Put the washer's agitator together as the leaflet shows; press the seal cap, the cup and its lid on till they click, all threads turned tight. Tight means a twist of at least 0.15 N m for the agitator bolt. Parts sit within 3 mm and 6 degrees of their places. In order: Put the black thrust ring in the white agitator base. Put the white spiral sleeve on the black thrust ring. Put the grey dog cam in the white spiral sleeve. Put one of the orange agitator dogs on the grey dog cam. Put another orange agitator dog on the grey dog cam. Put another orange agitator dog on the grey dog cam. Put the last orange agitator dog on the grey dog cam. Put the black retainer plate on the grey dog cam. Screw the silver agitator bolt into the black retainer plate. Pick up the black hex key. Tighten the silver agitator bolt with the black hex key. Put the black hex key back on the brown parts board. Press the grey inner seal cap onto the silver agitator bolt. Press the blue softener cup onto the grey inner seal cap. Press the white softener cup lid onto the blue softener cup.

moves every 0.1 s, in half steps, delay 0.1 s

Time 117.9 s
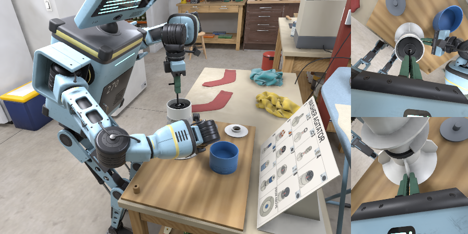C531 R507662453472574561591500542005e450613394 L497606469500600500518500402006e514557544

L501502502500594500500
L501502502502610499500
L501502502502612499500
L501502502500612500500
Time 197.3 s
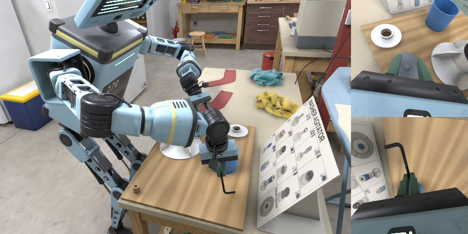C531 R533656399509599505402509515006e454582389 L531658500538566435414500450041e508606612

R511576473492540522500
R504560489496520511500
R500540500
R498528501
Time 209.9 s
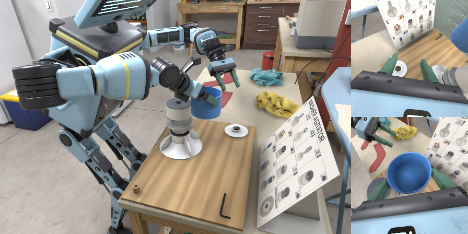C531 R517596446555564553570500428108e419556376 L558619490532564430409501459060e518582601

R399492547504472499500 L524616501497484497500e500564484
R415510538503478500500 L508622501497484497500e494576489
R439514527502484499500 L501620502496486498500e490582488
R466510518502490499500 L501600502496488498500e487572490
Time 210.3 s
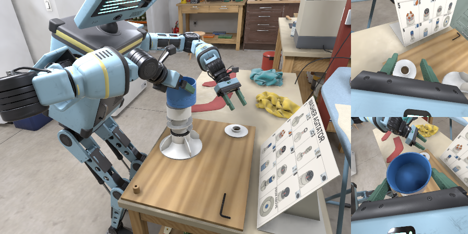C531 R497594454545562564582500442108e410560373 L564644490542562433415501448060e517598598

R485506507 L500576500497490500500
R496502501 L500544500
R498502501
hold
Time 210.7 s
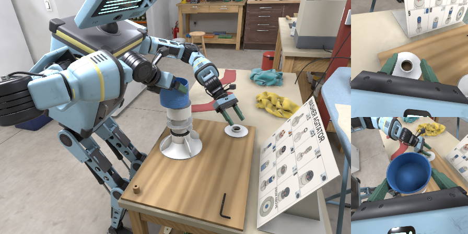C531 R494595456543562565583500445108e409561372 L564658490545561435418500443060e515606597

R500500500
hold
hold
R509502526
R516506551
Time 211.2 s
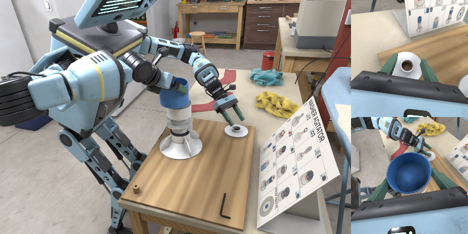C531 R495595458543562565583500445108e412560373 L564657490545561435418500443060e515606597

R515506550
R509506534
R504508517e518484509
R503514510
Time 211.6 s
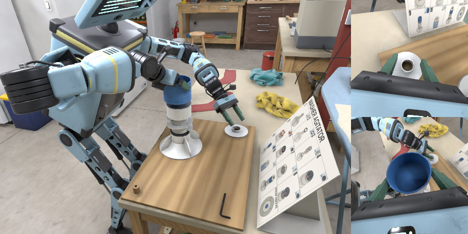C531 R497597466543562566583500445108e419555376 L564657490545561435418500443060e515605597

R502518506
R501522502
R499516498
R499508498
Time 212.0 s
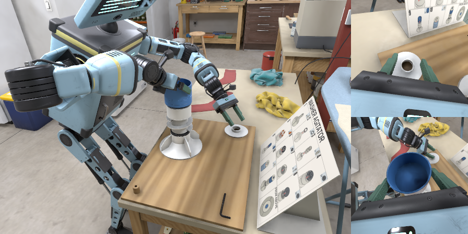C531 R498601467543562565583500445108e421556376 L564658490545561435418500443060e515605597

hold
hold
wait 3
R501502502
R501504502
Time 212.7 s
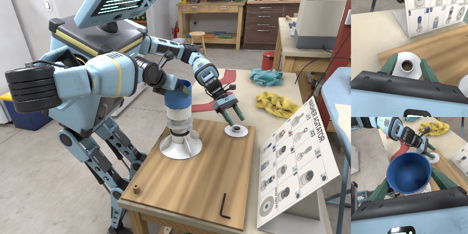C531 R498602467543562565583500445108e421556376 L564658490545561435418500443060e515605597

R500508500
R500510500
R498508501
R498508501 L500502500
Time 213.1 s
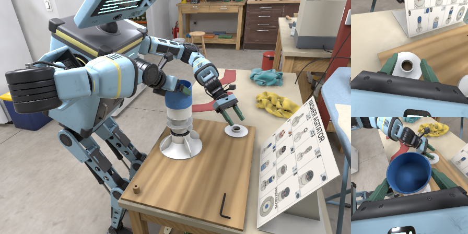C531 R498602467545561566583499445108e421556376 L564657490545561435418500443060e515605597

hold
hold
hold
hold
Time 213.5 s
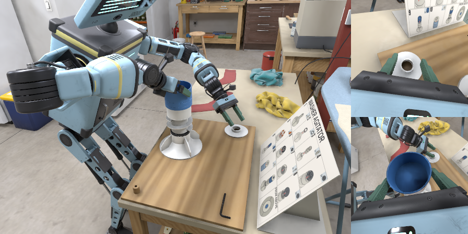C531 R498603467543562565583500445108e422556376 L564658490545561435418500443060e515606597

hold
R500506500
R500514500
R500516500
R498516501
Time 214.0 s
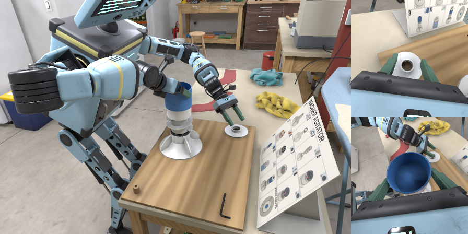C531 R498605467544561566583500445108e422557376 L564658490545561435418500443060e515605597

R499520498
R499524498
hold
hold
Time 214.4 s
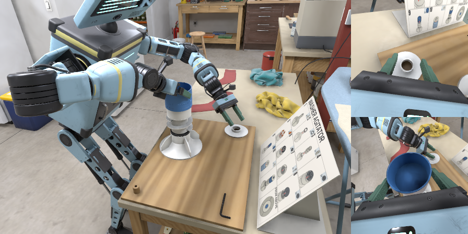C531 R498605467545559567583499445108e421558375 L564658490545561435418500443060e515606597

R497514500
R497506500
R497500500
R497494500
R498492501
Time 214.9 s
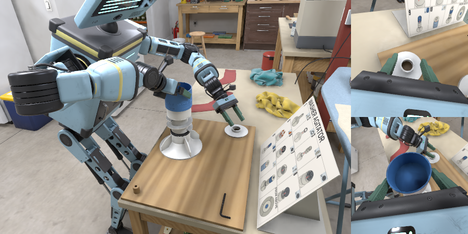C531 R498605467544562565583499445108e422557376 L564658490545561435418500443060e515606597

hold
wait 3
R500500500500500500500
hold
hold
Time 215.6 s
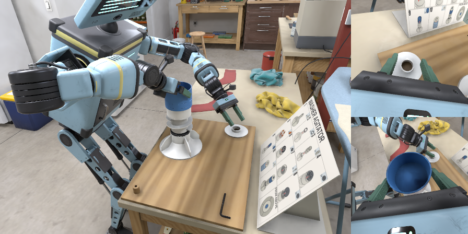C531 R498605467544562565583499445108e422556376 L564658490545561435418500443060e515605597

hold
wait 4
R500500500500500500510 L500520497
R499496498 L500540497499498498500
R489484486 L502544499
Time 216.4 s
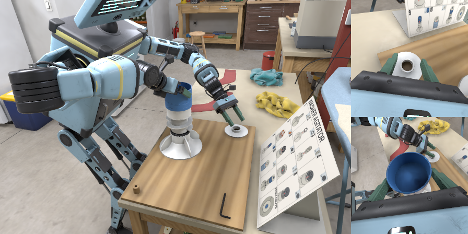C531 R498605467544563565583499445110e422556376 L564661490545561435418500443060e514609596

R479472471501500502500 L500534500500500500500
R475470466 L499516498
R479476471
R489486483
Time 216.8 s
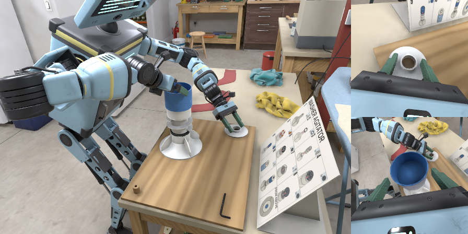C531 R493599461543562565583500445110e412560373 L564666489546560435418500443060e513612595

hold
hold
hold
L500500500500500500470
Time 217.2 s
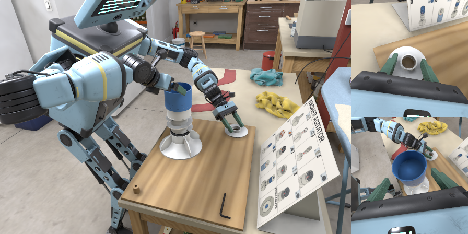C531 R493598460543562565583500445110e411560373 L564667489546560435418500443060e513612595

hold
hold
hold
hold
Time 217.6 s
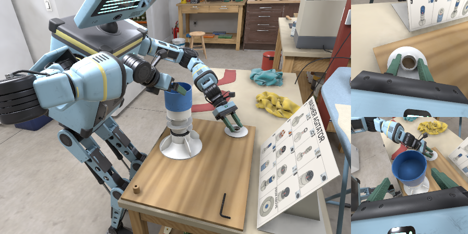C531 R493598460543562565583500445110e411560373 L564666489546560435418500443043e513612595

hold
R497514474498514501500 L500464500500504500500
R493532444498530504500e450530489 L500424500500508500500e519440513
R490544418497544505500e433548488 L499390498500510500500e523416515
R494556401495554507500e431554492 L496376495501512502500e518408516
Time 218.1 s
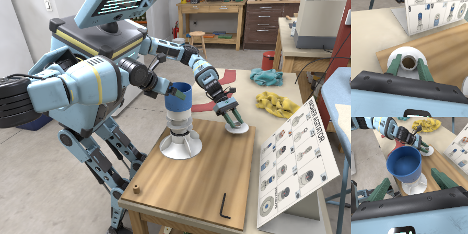C531 R492602452551564557574501433110e402566371 L564655490543560433416500446043e516601598

R515562398495562507500e452542495 L492368496501514502500e513408515
R537564400495564504500 L485368497501516502500e507414515
R559560411496562501500 L469372494501516502500e501426514
R569554423499558498500 L451378494501516502500e497436513
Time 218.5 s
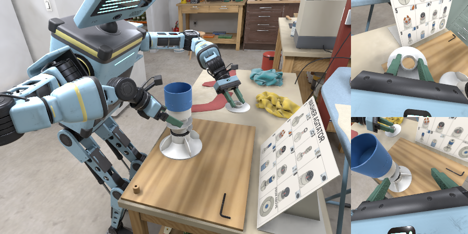C531 R497616429568568527536501407110e398573370 L562627489536561429411501455043e518582601

R561542442499546496500 L433386490500516500500e494446515
R544530462497532497500 L416394489498516501500e493450511
R523514481499516498500 L406402489498516501500e492452509
R509504495500506500500 L397410488500516500500e492454506
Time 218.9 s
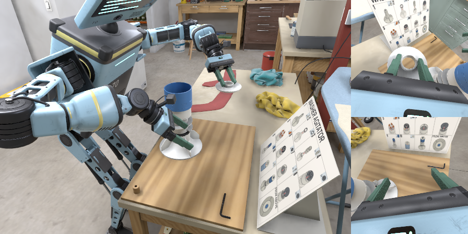C531 R508625418575567505507500400110e407573370 L545602487527561426406500466043e516571604

L388432486500518500500e494460499
R500500500 L378452483498518501500
L371480484498518501500
L375502486497516500500
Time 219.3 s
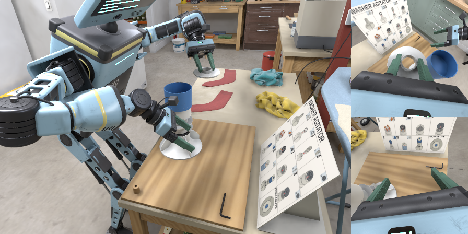C531 R509625418574567504505500400110e407573370 L520589484517561423402500478043e515564603

L402510490497512500500e505494483
L431510492500508500500e506490485
L462506495501506502500e504496489
L485502497e502498496
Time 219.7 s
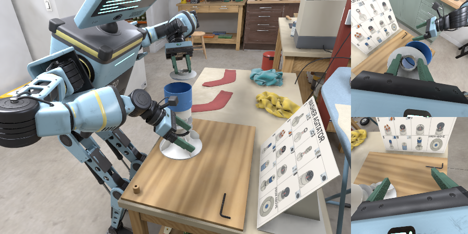C531 R509625418574567504505500400110e407573370 L500591482511560421401501486043e516563600

L494502499
hold
hold
hold
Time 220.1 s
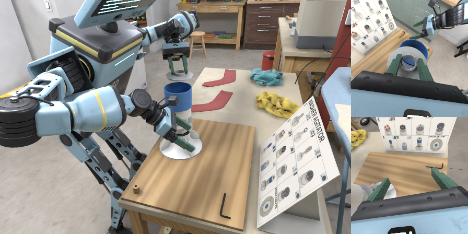C531 R509625418574567504505500400110e407573370 L499591482510561421401500487043e516562600

hold
L497502474499500498500
L492506449
L490508441500500497500
L493508447e510494440
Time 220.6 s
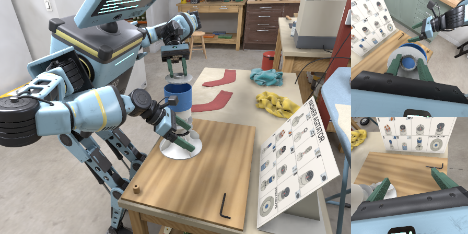C531 R509625418574567504505500400110e407573370 L498592474511560421401501487043e519563589

L495506463
L495504478499500498500
L498508488
L499512496
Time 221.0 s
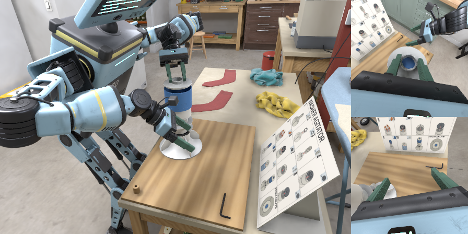C531 R509625418574567504505500400110e407573370 L497594468512560421401502487043e520563583

L499510498
L499504498
hold
L500500500
hold
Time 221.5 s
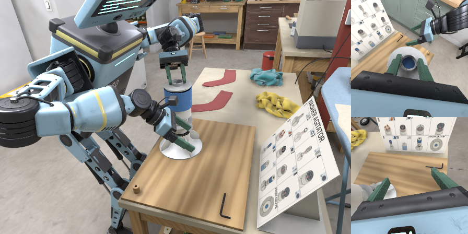C531 R509625418574567504505500400110e407573370 L497595467512560421401502487043e520564582

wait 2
L500504500
L500506500501500502500
L500506500
L500506500
hold
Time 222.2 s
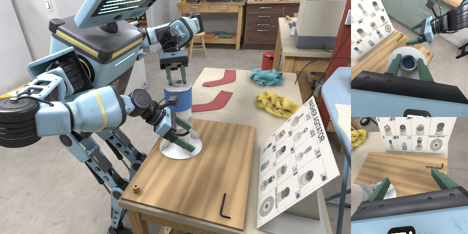C531 R509625418574567504505500400110e407573370 L497596467511560421401502487043e521564582

hold
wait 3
L500506500
L500510500
L500514500
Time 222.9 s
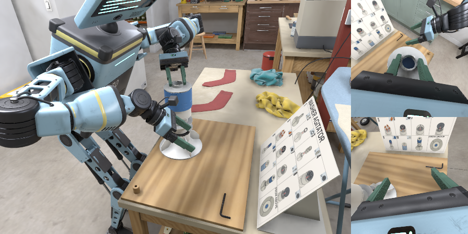C531 R509625418574567504505500400110e407573370 L497597467511560421401502487043e521565582

L500520500
L500522500
L500524500
L498526501
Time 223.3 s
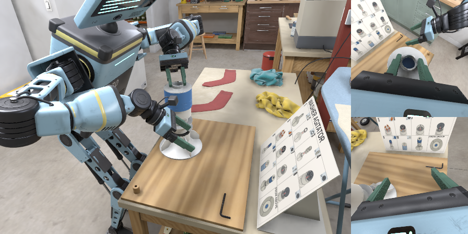C531 R509625418574567504505500400110e407573370 L497597467511558420401502487043e521567583

hold
L500518500
L500510500e499486496
L500502500
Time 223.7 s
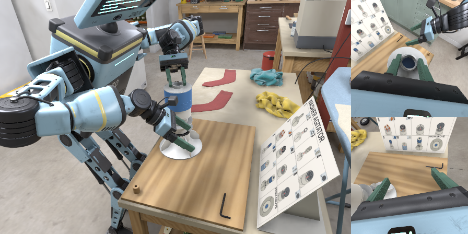C531 R509625418574567504505500400110e407573370 L497598467511558420401502487043e521566583

L498496501
L498494501
hold
hold
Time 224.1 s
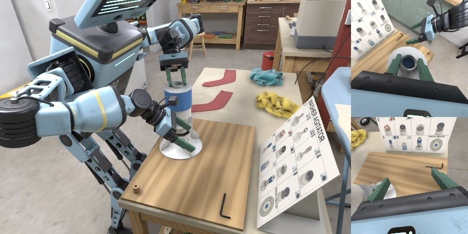C531 R509625418574567504505500400110e407573370 L497597467511561421401502487043e521564582

hold
hold
L500498500500500500527
hold
hold
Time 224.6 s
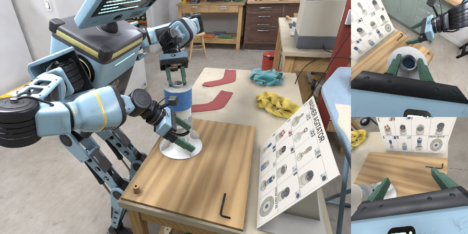C531 R509625418574567504505500400110e407573370 L497597467511560421401502487055e521564582

hold
hold
hold
L498490504
L498470510
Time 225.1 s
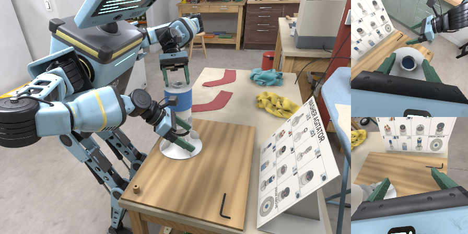C531 R509625418574567504505500400110e407573370 L497597467511561421401502487070e520564582

L500460516
L504462520
L508474529
L510484538e490494544
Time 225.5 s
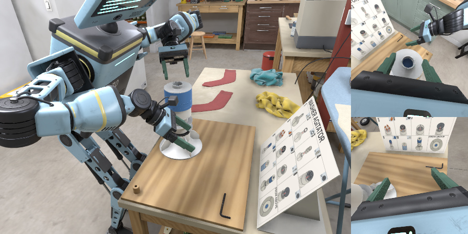C531 R509625418574567504505500400110e407573370 L497589471511561421401502487070e519560588

L518490557e483498568
L527492584e472506598
L534490604
L537490615
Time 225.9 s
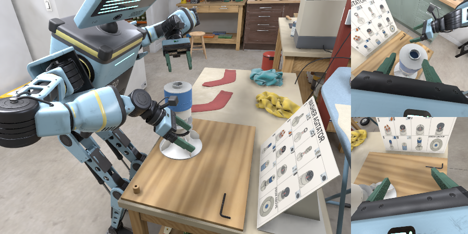C531 R509625418574567504505500400110e407573370 L503586490512560421401502487070e512561608

L535492603
L526492579
L515496547
L507500518
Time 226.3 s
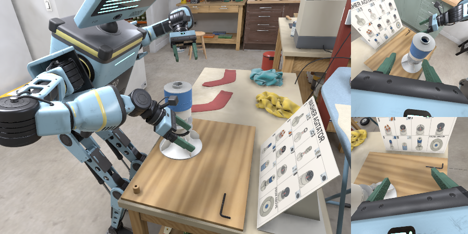C531 R509625418574567504505500400110e407573370 L508584507512560421401502487070e502567626

L503500503
hold
hold
hold
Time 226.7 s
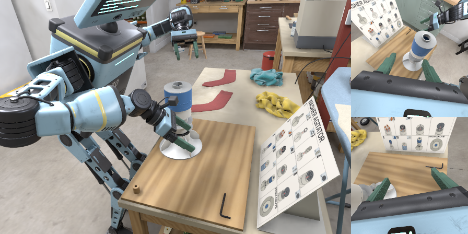C531 R509625418574567504505500400110e407573370 L509584508511561421401502487070e502567627

hold
hold
hold
hold
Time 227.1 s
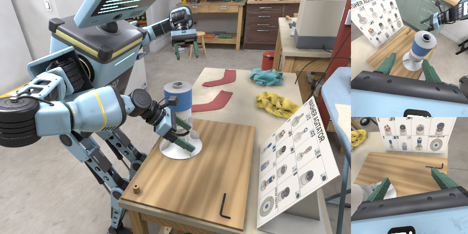C531 R509625418574567504505500400110e407573370 L509584508511561421401502487070e502567627

hold
